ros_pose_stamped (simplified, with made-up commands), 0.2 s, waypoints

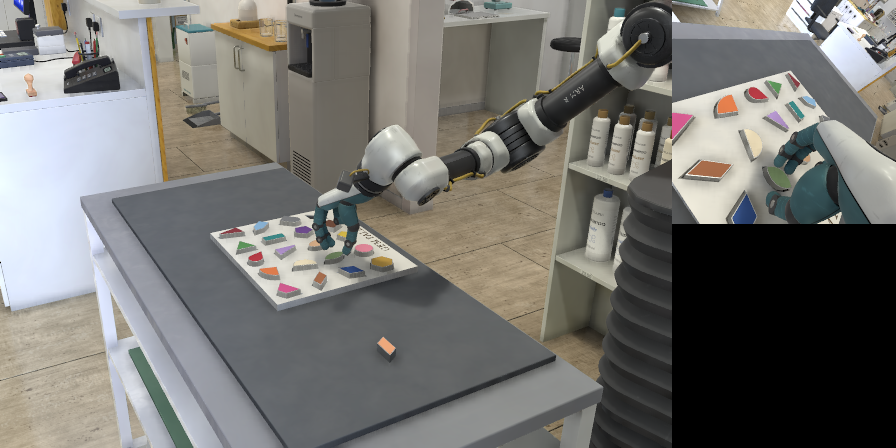R 372 -551 865, 0 0 -100, 15 -99 0, 27, tips 15 26 124, 24 68 125, 6 68 125, -10 41 60, -21 39 54. Base. Camera 1160 301 1426, -62 -67 -41, -74 68 0
pose: {position: {x: 0.3721, y: -0.5513, z: 0.8650}, orientation: {x: 0.997, y: 0.073, z: -0.001, w: 0.001}}
gripper: {position: 0.0270}
thumb: {thumb_x: 0.0151, thumb_y: 0.0259, thumb_z: 0.1241}
index: {index_x: 0.0235, index_y: 0.0678, index_z: 0.1250}
middle: {middle_x: 0.0059, middle_y: 0.0681, middle_z: 0.1251}
ring: {ring_x: -0.0097, ring_y: 0.0407, ring_z: 0.0596}
little: {little_x: -0.0213, little_y: 0.0389, little_z: 0.0544}
base: {forward: 0.0000, left: 0.0000, turn_left: 0.000}

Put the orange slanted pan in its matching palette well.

pose: {position: {x: 0.3937, y: -0.5082, z: 0.8705}, orientation: {x: 0.984, y: 0.177, z: -0.001, w: 0.000}}
gripper: {position: 0.0281}
thumb: {thumb_x: 0.0151, thumb_y: 0.0249, thumb_z: 0.1241}
index: {index_x: 0.0235, index_y: 0.0686, index_z: 0.1250}
middle: {middle_x: 0.0059, middle_y: 0.0684, middle_z: 0.1251}
ring: {ring_x: -0.0097, ring_y: 0.0399, ring_z: 0.0641}
little: {little_x: -0.0209, little_y: 0.0392, little_z: 0.0566}
